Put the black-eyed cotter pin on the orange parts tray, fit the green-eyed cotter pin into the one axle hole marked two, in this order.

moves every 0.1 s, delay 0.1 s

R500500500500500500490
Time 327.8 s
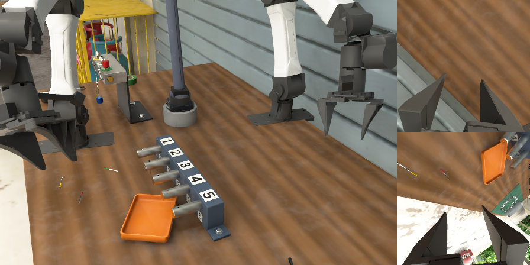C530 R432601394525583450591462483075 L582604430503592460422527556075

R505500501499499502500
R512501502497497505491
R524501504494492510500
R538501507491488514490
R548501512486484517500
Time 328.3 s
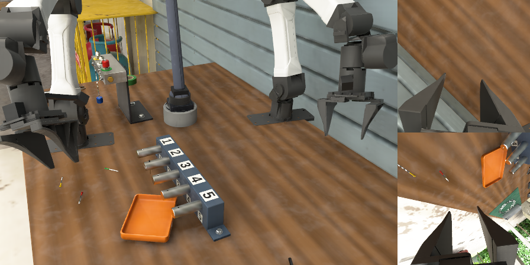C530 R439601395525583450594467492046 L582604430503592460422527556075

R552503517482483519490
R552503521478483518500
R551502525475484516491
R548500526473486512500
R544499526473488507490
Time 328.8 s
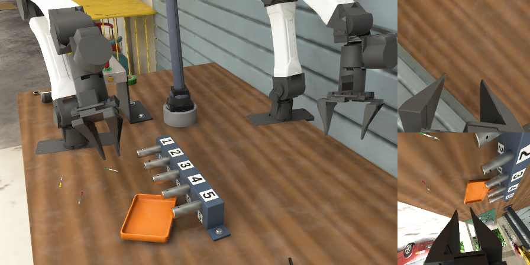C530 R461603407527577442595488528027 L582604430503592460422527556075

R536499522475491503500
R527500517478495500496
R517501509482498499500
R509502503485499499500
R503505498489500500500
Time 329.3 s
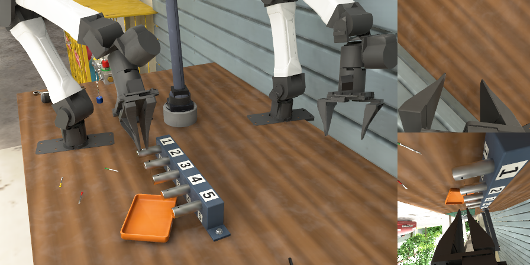C530 R472604417533565432590500544013 L582604430503592460422527556075

R500510496492501501500
R499511496495501502500
hold
hold
hold
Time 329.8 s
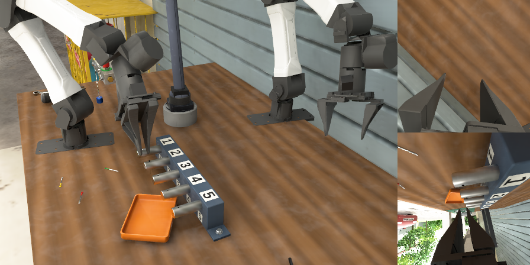C530 R473607416532562429590502543013 L582604430503592460422527556075

R500505499
R502508502501499500500
R504512505503498499500
R506515507503498498500
R507517509504497497500
R508516509503497497500
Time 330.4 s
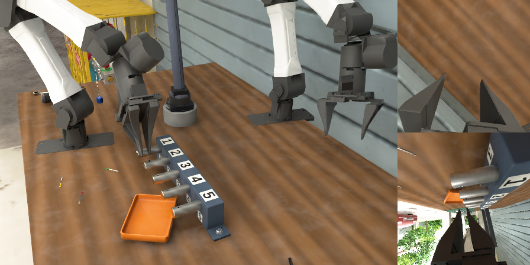C530 R473608416533562429590502543013 L582604430503592460422527556075

R508514508503497496500
R508511507
R507509505
R506508505
hold
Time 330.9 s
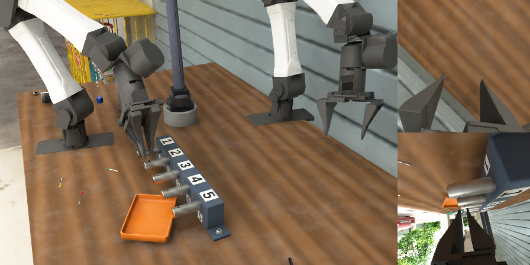C530 R475610418536562430589499545013 L582604430503592460422527556075

hold
hold
R500507504502499501500
R498508504503499503500
R497509505503498504500
R497510505
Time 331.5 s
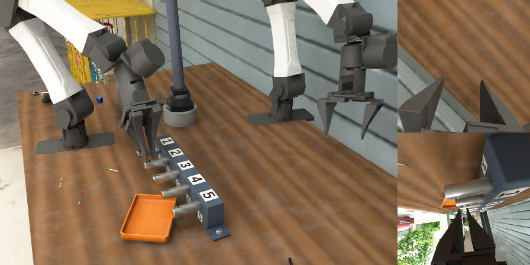C530 R475611418536562431589499545013 L582604430503592460422527556075

hold
R497508504503499504500
R497508504
hold
hold
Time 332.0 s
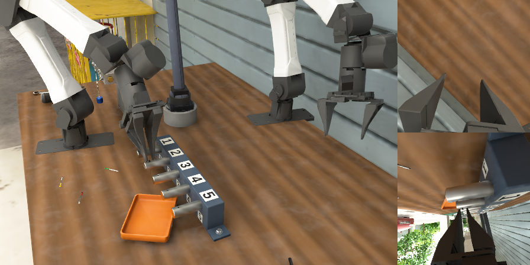C530 R475612418536563431589499546013 L582604430503592460422527556075

R497506504502499503493
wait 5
R499497502501499501500
R500489500500498499500
R500484500
R500480500500498498497
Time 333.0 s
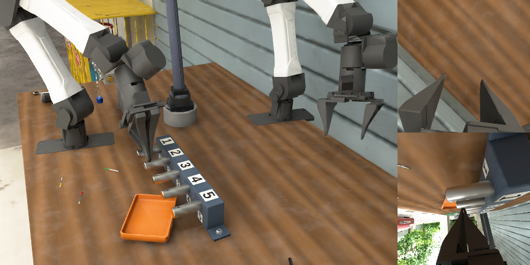C530 R475611418535563431589500545002 L582604430503592460422527556075

R501475501
R500472501500498499505
R500470501
R500469501
R499472501
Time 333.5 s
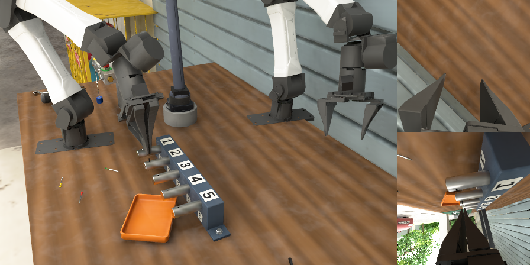C530 R475605418537562431589498546003 L582604430503592460422527556075

R497478502
R497485502
hold
hold
R499493501
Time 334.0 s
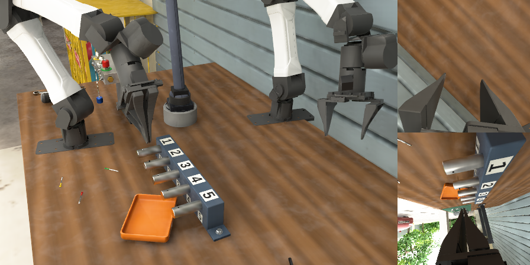C530 R475600418537562431589499546003 L582604430503592460422527556075

hold
hold
hold
hold
hold
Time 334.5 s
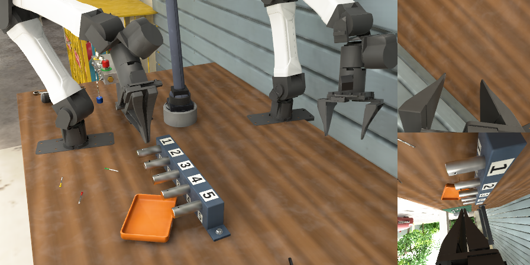C530 R474600418536563431589499546003 L582604430503592460422527556075

hold
hold
hold
hold
hold
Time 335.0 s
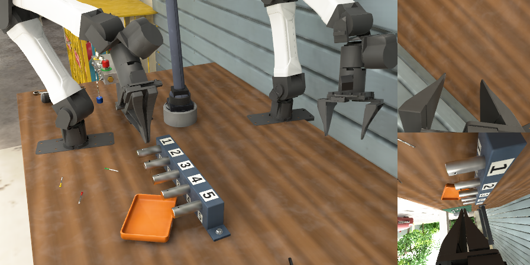C530 R474600418536563431589499546003 L582604430503592460422527556075

hold
R500502500500500499510
R500512500499501500500
R500519500499502499500
R501525499
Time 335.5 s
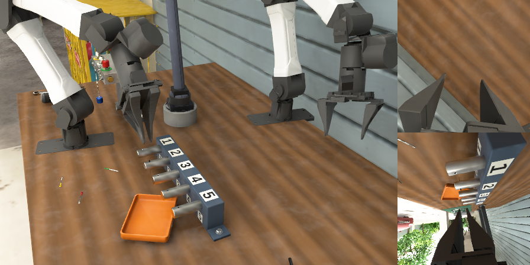C530 R474601418536563431589499546013 L582604430503592460422527556075

R500528498
R502524497498502498500
R504519497
R504516497497502497500
R504512496
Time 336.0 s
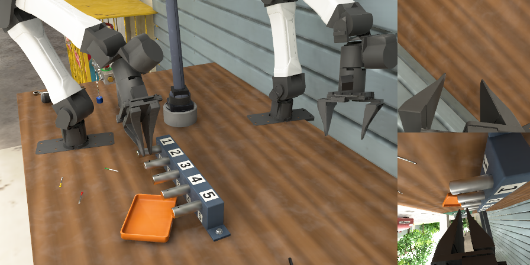C530 R474610418535563431589500546013 L582604430503592460422527556075

R503510497
R503508497498502498500
R502507498
R501507498
R500507499
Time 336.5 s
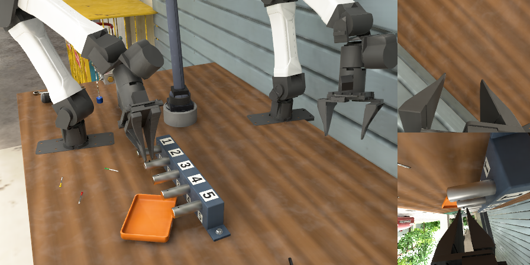C530 R475611418536561430589499545013 L582604430503592460422527556075

hold
hold
hold
R498506500500501500487
hold
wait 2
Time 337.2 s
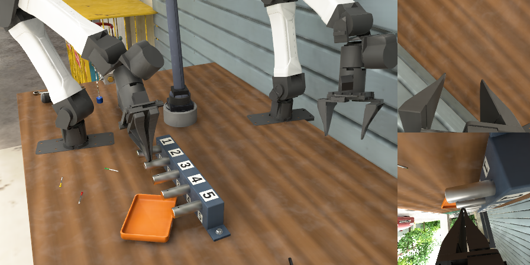C530 R475611417537561430589498545001 L582604430503592460422527556075

hold
hold
R500496500499501499507
R501487500499501498500
R501482500
R501478500
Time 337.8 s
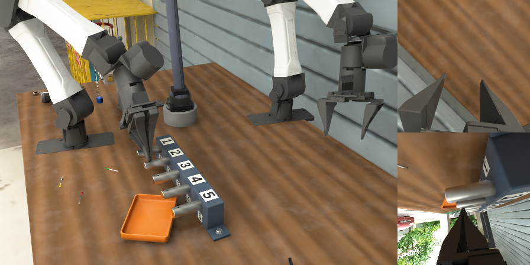C530 R475611417537561429589498545002 L582604430503592460422527556075

R501473501
R501471501
R500470501
R499470501
R498472500
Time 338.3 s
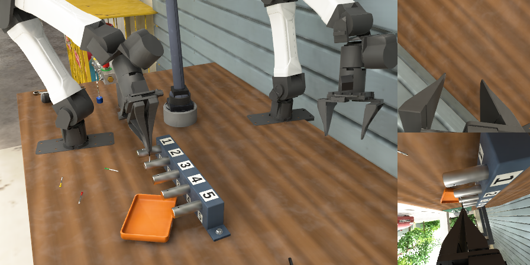C530 R475604417537560429589498545002 L582604430503592460422527556075

R497475500
R497481500
R497487500500502499500
hold
hold
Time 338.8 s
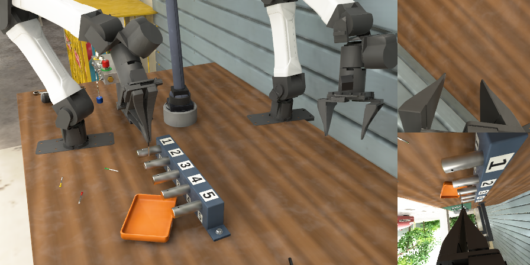C530 R475599418537560429589498545002 L582604430503592460422527556075

R502487500502502498500
R507481500505502496500
R512468498508503494500
R517457498511504492500
R517448496514506491500
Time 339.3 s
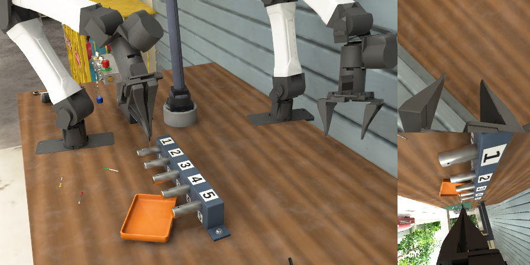C530 R477593416538561431590493543002 L582604430503592460422527556075

R515441496517507491500
R513439494519507491500
R510442489520507492500
R508455478522506494500
R508472466523505495500
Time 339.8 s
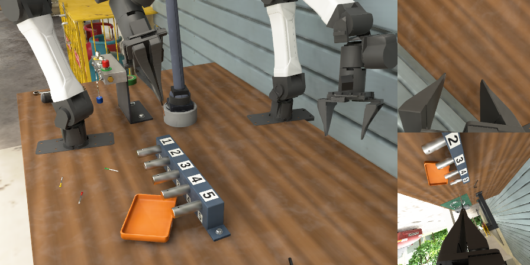C530 R484569410541564436591475534002 L582604430503592460422527556075

R511491453525505493500
R516507445526506490500
R516524446527506488500
R513536451528506488500
R507549460528507488500
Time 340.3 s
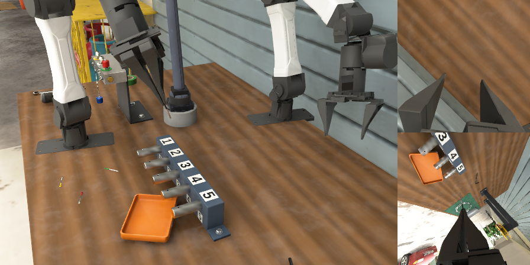C530 R486570388541576449591461515002 L582604430503592460422527556075

R502558468528508488500
R498564479528509487500
R494570489528509487500
R488577499529510487500
R485577504529511487500
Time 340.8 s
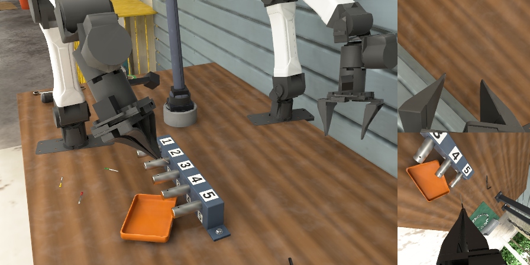C530 R482593379543585469587452491002 L582604430503592460422527556075

R485570506527511487500
R487560506523511486500
R491548504519510487500
R494538504515508488500
R498528502511506490500
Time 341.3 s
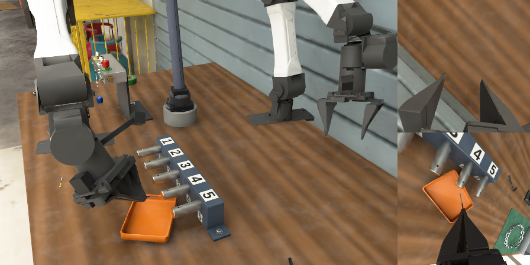C530 R475615382549586487580450466002 L582604430503592460422527556075

R501521501507505492500
hold
R503510500
hold
hold
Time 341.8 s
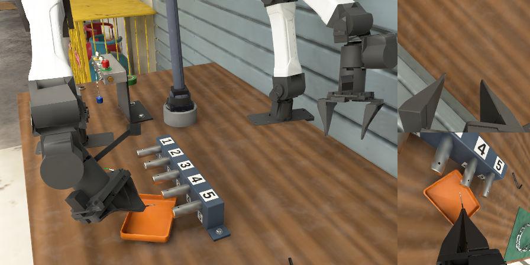C530 R475618382553584489576447462002 L582604430503592460422527556075

R500510502502501499500
R499513504502500501500
R499517505
R499521505
R499522503
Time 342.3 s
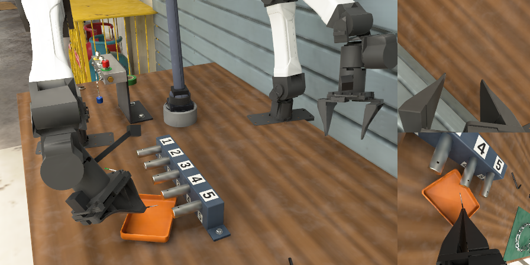C530 R475620382553584489576447463002 L582604430503592460422527556075

R499522502
R499519501
R499516501
R499514501
hold
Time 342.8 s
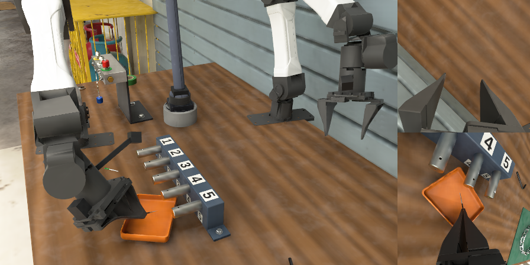C530 R475623382553584489576447462002 L582604430503592460422527556075

hold
hold
R499510502502500501512
hold
hold
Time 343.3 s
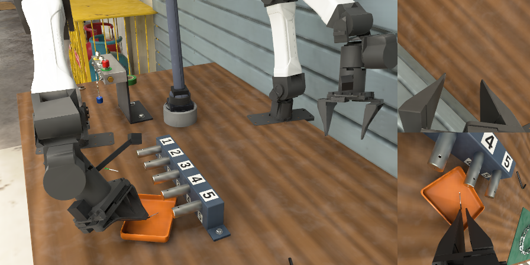C530 R475624382553584489576447463014 L582604430503592460422527556075

hold
hold
hold
R498492498501504501506
R497477497503509500500
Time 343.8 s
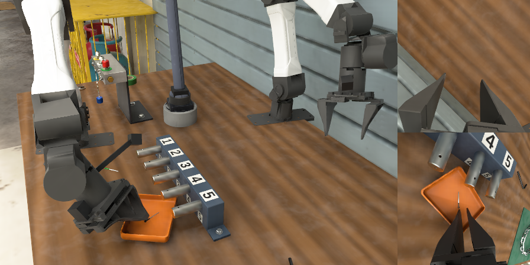C530 R475624382553584489576447462020 L582604430503592460422527556075

R491469507509517500500
R484465520515526500500
R477467532518535498500
R469479546521542497500
R464496564529546497500
